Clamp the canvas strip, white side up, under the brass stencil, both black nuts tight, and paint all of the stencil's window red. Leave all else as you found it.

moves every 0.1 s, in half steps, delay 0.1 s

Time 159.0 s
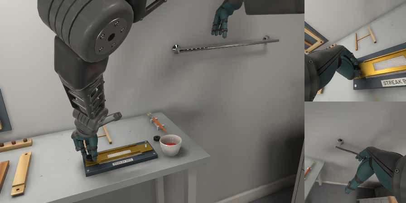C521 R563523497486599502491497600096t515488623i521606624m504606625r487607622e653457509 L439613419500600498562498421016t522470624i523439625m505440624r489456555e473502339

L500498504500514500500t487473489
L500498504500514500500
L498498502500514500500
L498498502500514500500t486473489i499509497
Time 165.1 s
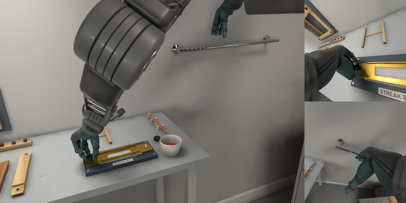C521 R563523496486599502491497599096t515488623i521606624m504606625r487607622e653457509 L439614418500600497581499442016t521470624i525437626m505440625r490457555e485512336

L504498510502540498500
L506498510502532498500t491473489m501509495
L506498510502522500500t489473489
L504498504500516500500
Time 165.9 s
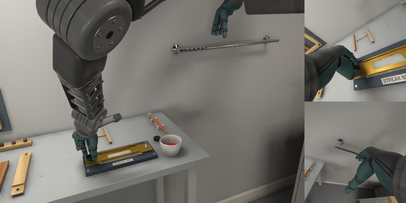C521 R563523497486599502491497600096t515488623i521606624m504606625r487607622e653457509 L439614419499600498555499417015t521470624i524439625m505439625r490457556e473501339

L498498502500516500500t488473489m501512495
L498498502500516500500i498510496m501513494
L498500502500514500500
L498500502500514500500t487473489m501514494
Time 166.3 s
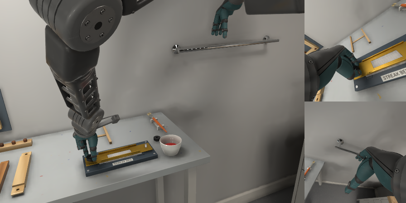C521 R563523497486599502491497600096t515488623i521606624m504606625r487607622e653457509 L440614419499600498547498412014t520470624i523441624m504439625r490457556e469498341

L498498502500514500500
L498498502500514500500
L496498502500514500500
L494500500500512500500t487473488i500507498m501515493
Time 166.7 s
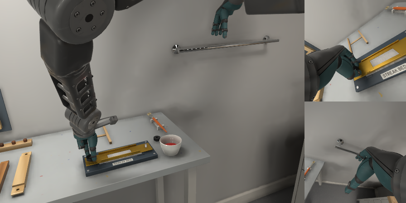C521 R563523497487599502491497600096t515488623i521606624m504606625r487607622e653457509 L441614419500600498539499408012t518469624i522445623m505438625r490457556e467496343

L488498498500510502500t489474489i500502500
L488498500500510502500
L488498500498510502500
L488498500498508502500
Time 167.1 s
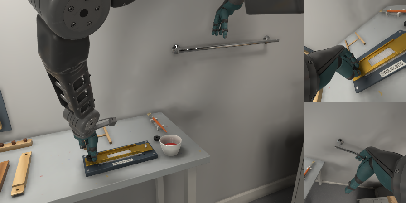C521 R563523497487599502491497600096t515488623i521606624m504606625r487607622e653457509 L441614419500600499533499406012t517469624i523446623m507438625r490457556e465494345

hold
hold
L496498500500500500500
hold
Li500501499
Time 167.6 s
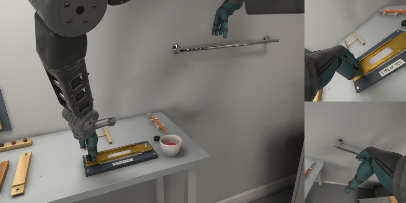C521 R563523497487599502491497600096t515488623i521606624m504606625r487607622e653457509 L441614419500600498531498405011t517468624i523446623m507438625r490457556e464493346

hold
L498498500500500500500i501499500m499516492
Lt490477490i499505498m499515493
hold
hold
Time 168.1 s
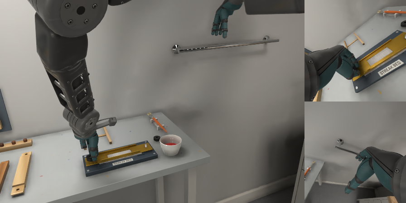C521 R563523497486599502491497600096t515488623i521606624m504606625r487607622e653457509 L442614419500600498531498405010t515467623i523447622m507436626r490457556e464493345

hold
Lt496477491i500503500m498518493
Lt498478491
Lt498479492m498516494
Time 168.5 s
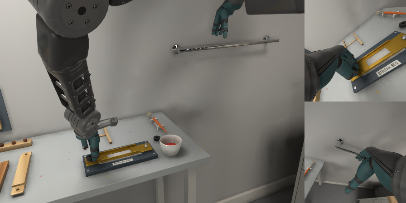C521 R564523497487599502491497600096t515488623i521606624m504606625r487607622e653457509 L443614419501600499531498405005t510465623i522452621m508438625r490457556e464493345

Lt498490497i500499500m499508497
Lt499500500i500498500m500499500
Lt499502499i500496500m500497499
Lt498503499i500494500m500495499
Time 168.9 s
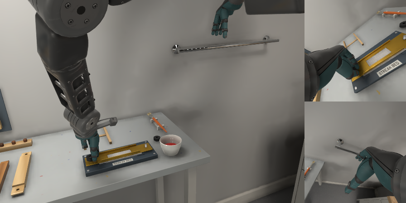C521 R563523497487599502491497600096t515488623i521606624m504606625r487607622e653457509 L443614419501600499531499405006t512467624i522453621m509438626r490457556e464493345

Lt499510500i501484503m500489499r500501503
Lt500515500i502479504m498486499r500501505
Lt501515500i502481503m498491500r500501505
Lt502508501i501488502m498497501r500501505
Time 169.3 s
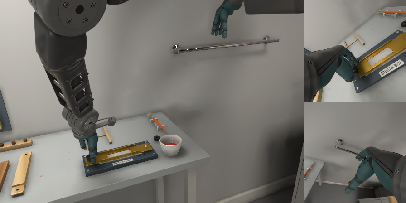C521 R563523497486599502491497600096t515488623i521606624m504606625r487607622e653457509 L441613419500600498531499405035t512480624i523434624m508425625r490458559e464493346

Lt502500501i500494501m499501501r500501505
Lr500501504
L496500500r500501503
L488500500500500502500i500499500
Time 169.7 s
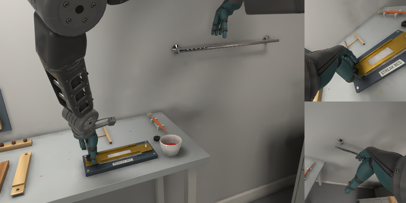C521 R563523497486599502491497600096t515488623i521606624m504606625r487607622e653457509 L441613419500600498531498405042t515483624i523426625m506424626r490459565e464493346

L486500499
hold
L500488500
L504470502
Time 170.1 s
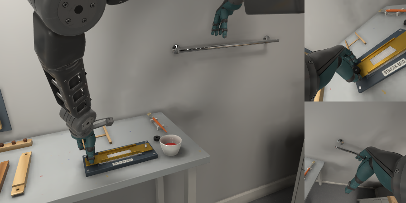C521 R563523497486599502491497600096t515488623i521606624m504606625r487607622e653457509 L439613419499600498531499405042t515482624i524425625m506424626r490460566e463493346

L521458513504502506500
L545458526510504512500
L571470537515506519500
L582480545519506525500
